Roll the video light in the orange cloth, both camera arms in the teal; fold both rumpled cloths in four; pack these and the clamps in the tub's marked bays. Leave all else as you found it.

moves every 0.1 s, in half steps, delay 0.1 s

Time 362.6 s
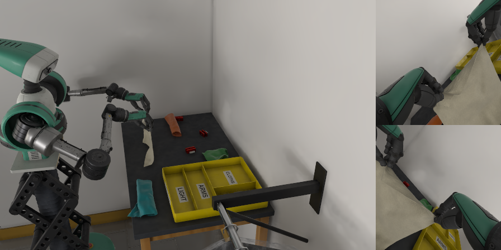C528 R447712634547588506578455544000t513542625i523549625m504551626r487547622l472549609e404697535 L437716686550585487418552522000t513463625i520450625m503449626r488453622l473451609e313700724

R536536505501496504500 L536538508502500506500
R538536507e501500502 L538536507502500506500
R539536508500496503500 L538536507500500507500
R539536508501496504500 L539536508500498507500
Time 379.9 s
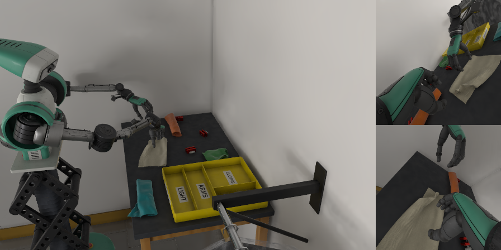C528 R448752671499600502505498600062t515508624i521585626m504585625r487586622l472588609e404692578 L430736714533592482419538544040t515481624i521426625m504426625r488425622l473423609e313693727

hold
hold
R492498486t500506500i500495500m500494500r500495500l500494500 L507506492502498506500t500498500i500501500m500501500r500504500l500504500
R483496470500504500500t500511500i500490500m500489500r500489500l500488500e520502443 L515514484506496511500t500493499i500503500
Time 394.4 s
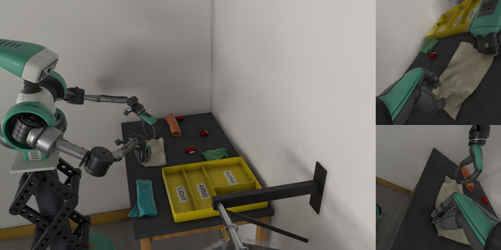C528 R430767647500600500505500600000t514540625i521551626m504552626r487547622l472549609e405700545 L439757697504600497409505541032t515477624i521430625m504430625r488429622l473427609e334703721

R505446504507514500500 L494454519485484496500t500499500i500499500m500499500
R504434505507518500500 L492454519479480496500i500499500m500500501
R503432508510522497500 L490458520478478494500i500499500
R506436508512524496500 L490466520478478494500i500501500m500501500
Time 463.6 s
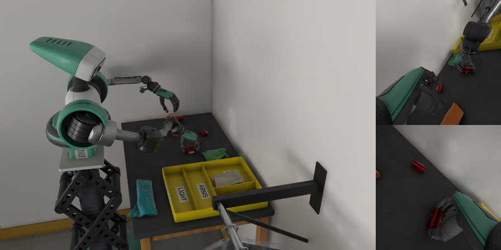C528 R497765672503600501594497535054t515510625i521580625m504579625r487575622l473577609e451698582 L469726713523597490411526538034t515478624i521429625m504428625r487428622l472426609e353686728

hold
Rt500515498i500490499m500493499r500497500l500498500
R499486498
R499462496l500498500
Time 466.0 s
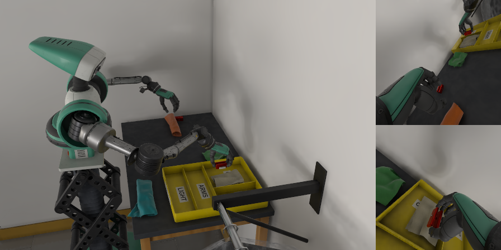C528 R534743600505600501597495524051t515513624i521579625m504579625r487571622l472574609e457686524 L469726713523597490411526538034t515478624i521429625m504428625r487428622l472426609e353686728

R557502412e495486476
R559504408499504498500
R560510410500504500500
R558516414500504500500
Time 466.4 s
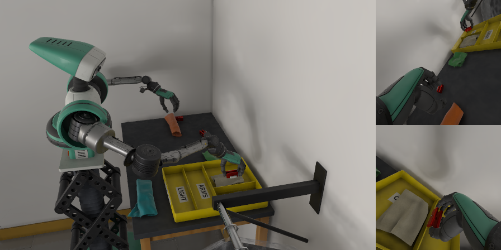C528 R545744582505600501597495522051t515513624i521579625m504579625r487571622l472574609e456684519 L469726713523597490411526538034t515478624i521429625m504428625r487428622l472426609e353687728

R552520429
R542524446497502500500
R531530464498502501500
R519538478
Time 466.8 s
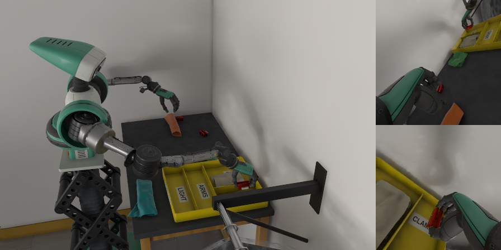C528 R555748567504600501598496521051t515513624i521579625m504579625r487571622l472574609e456685521 L469726713523597490411526538034t515478624i521429625m504428625r487428622l472426609e353687728

R510534487
R504520495
hold
hold
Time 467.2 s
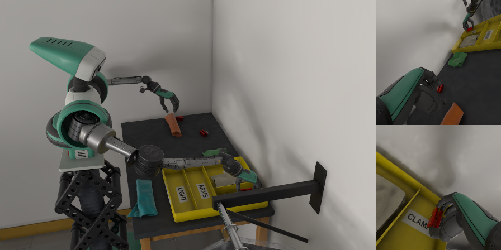C528 R558755563503600501598497520051t515513624i521579625m504579625r487571622l472574609e457688525 L469726713523597490411526538034t515478624i521429625m504428625r487428622l472426609e353687728

hold
R501504504
R503508510
R501516514t502515499i499491499m501493499
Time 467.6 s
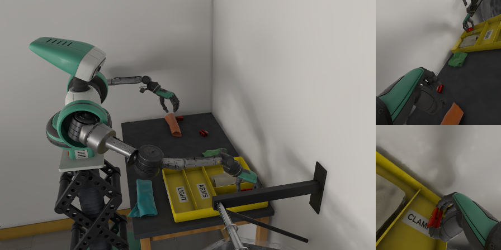C528 R558755564504600501598496520051t515513624i521579625m504579625r487571622l472574609e457688525 L469726713523597490411526538034t515478624i521429625m504428625r487428622l472426609e353687728

R501520512
R499524508
R498524504
R498520501
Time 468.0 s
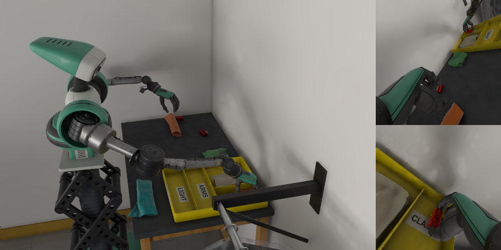C528 R558760566503600501598496520051t516512625i521579625m504578626r487571622l472574609e458690528 L469726713523597490411526538034t515478624i521429625m504428625r487428622l472426609e353687728

R500514500
hold
hold
Rt499515498
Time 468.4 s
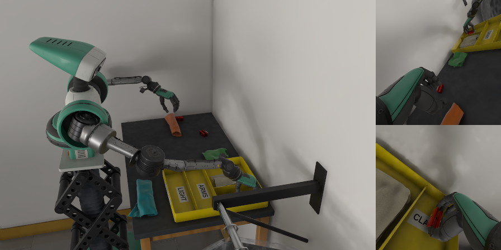C528 R558762566504600501598496520051t516512625i521579625m504578626r487571622l472574609e458691530 L469726713523597490411526538034t515478624i521429625m504428625r487428622l472426609e353687728

hold
hold
R500502500
R500506500
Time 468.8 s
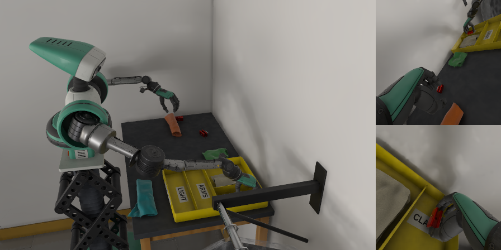C528 R558762566504600501598496520051t515512625i521578625m504578626r487571622l472574609e458691530 L469726713523597490411526538034t515478624i521429625m504428625r487428622l472426609e353687728

R500508500
R500508497
R500508497498502501500
R499510498
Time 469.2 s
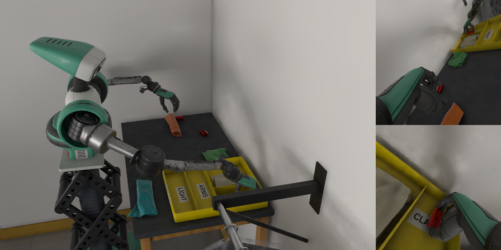C528 R558764566504600501598496520051t515512624i521578625m504578626r487571622l472574609e458692531 L469726713523597490411526538034t515478624i521429625m504428625r487428622l472426609e353687728

R500498500500500500500
hold
hold
R500500500
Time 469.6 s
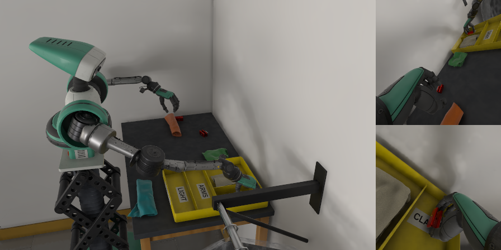C528 R558764566503600501598497520051t515512624i521578625m504578626r487571622l472574609e458692531 L469726713523597490411526538034t515478624i521429625m504428625r487428622l472426609e353687728

hold
Rt502515498
Rt501512499i500494499m500495499
R500500500t500504500i500498500m500498500
Rt499500500i500501500m500501500r500501500l500501500
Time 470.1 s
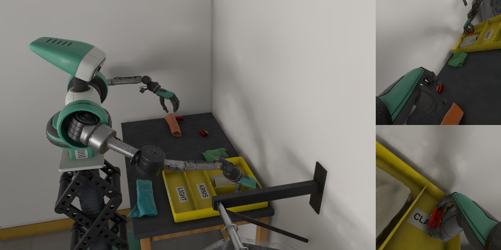C528 R559764566503600501598497520052t515511624i521579625m504579626r487571622l472574609e458692531 L469726713523597490411526538034t515478624i521429625m504428625r487428622l472426609e353687728

Rt499499500i500501500m500501500r500502500l500502500
Rt500498500i500502500m500502500r500503500l500503500
Rt500498500i500502500m500503500r500503500l500503500
Rt500495500i500506500m500506500r500507500l500507500
Rt500495500i500507500m500508500r500514500l500514500
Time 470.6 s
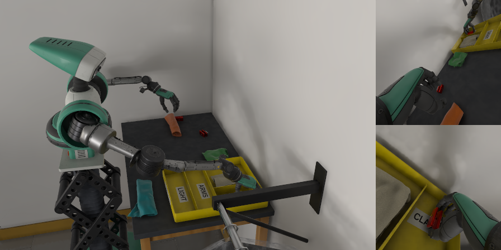C528 R558764566503600501598497520058t515509625i521582625m504582626r487575622l472577609e458692531 L469726713523597490411526538034t515478624i521429625m504428625r487428622l472426609e353687728

Rr500513500
Rt500499500
hold
hold
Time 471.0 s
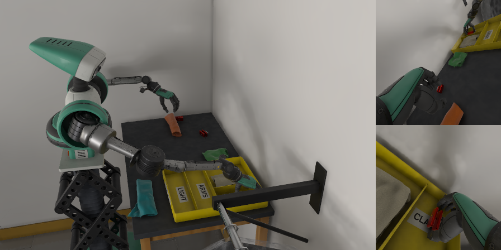C528 R558764566503600501598497520068t515505625i521588626m504589626r487589622l473589609e458692531 L469726713523597490411526538034t515478624i521429625m504428625r487428622l472426609e353687728

R500482500
R500464500
R500448500
R497444500
R493444498500498500500
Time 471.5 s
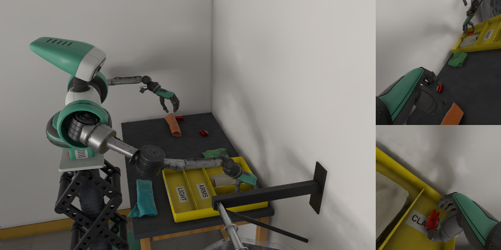C528 R558758566503600501598496519068t515505625i521588626m504589626r487589622l473589609e458690528 L469726713523597490411526538034t515478624i521429625m504428625r487428622l472426609e353687728

R488450497500496497500
R474458495500496497500
R458460494502496496500
R442464493502496496500
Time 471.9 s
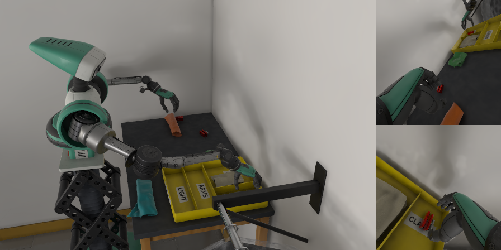C528 R556748566505600501598495521068t515505625i521588625m504589626r487589622l473589609e456686521 L469726713523597490411526538034t515478624i521429625m504428625r487428622l472426609e353687728

R434468492502494496500e461482432
R440478493e468482447
R455488494e475486464
R476496498
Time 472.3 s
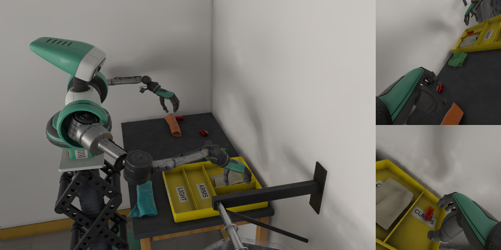C528 R544741564509600502597491524068t515505625i521588625m504589626r487589622l473589609e448683508 L468726713523597490411526538034t515478624i521429625m504428625r487428622l472426609e353686728

hold
hold
R500500500500498500500
hold
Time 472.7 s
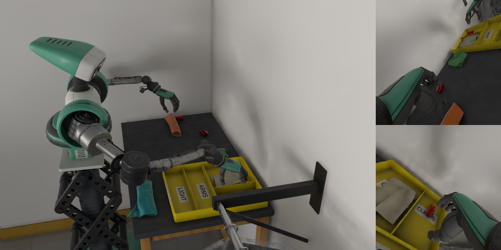C528 R541741564508600502597492524068t515505625i521588625m504589626r487589622l473589609e447682505 L469726713523597490411526538034t515478624i521429625m504428625r487428622l472426609e353686728

hold
R486496498502492499500
R474492495502482499500
R460486490502470496500
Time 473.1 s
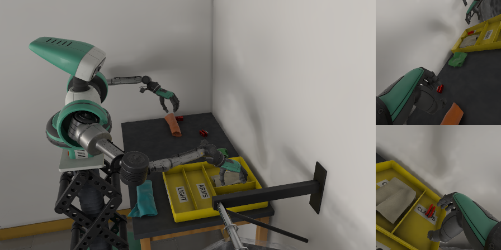C528 R541741564508600502596491527068t515505625i521588625m504589626r487589622l473589609e446682505 L469726713523597490411526538034t515478624i521429625m504428625r487428622l472426609e353686728

R450482487504464495500
R445482486505462496500
R445482486505460496500
R446486488503460498500
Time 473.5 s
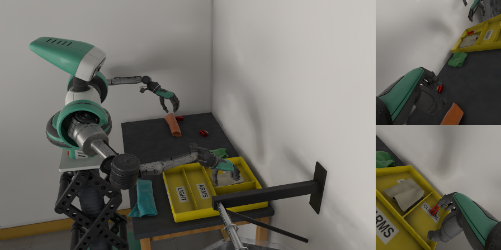C528 R533738562510599505589488545068t515505625i521588625m504589626r487589622l473589609e439679496 L469726713523597490411526538034t515478624i521429625m504428625r487428622l472426609e353686728

R445488486502460496500
R445490486505460496500
R446492485505460496500
R445496486503460498500
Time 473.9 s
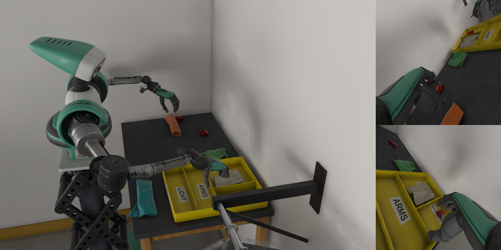C528 R520735560511599511570484570068t515505625i521588625m504589626r487589622l473589609e431676490 L469726713523597490411526538034t515478624i521429625m504428625r487428622l472426609e353686728

R445498486503460498500
R444500485504460499500
R445500484506460501500
R444500485506460501500
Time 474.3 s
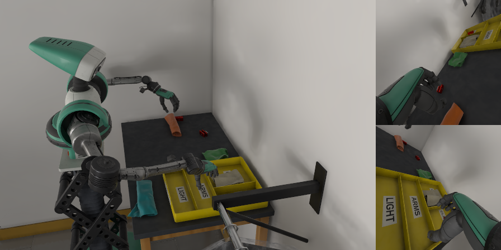C528 R509735557510598516547481586068t515505625i521588625m504589626r487589622l473589609e424674486 L469726713523597490411526538034t515478624i521429625m504428625r487428622l472426609e353686728

R445500484506460501500
R444500485506460501500
R444500482504460499500
R448502484504464499500
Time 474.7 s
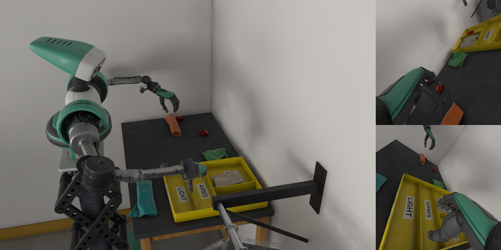C528 R497735554505597522522477595068t515505625i521588625m504589626r487589622l473589609e421672485 L469726713523597490411526538034t515478624i521429625m504428625r487428622l472426609e353686728

R452502486504468499500
R462500489503474500500
R471498492503478500500
R484500495
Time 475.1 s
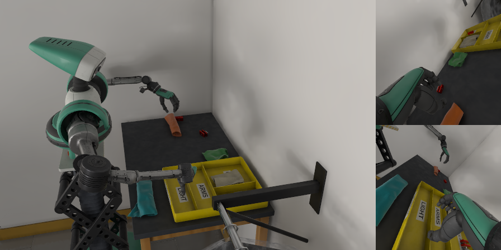C528 R487735552500597526499474597068t515505625i521588625m504589626r487589622l473589609e418671483 L469726713523597490411526538034t515478624i521429625m504428625r487428622l472426609e353686728

hold
hold
hold
B500499497
B499498486
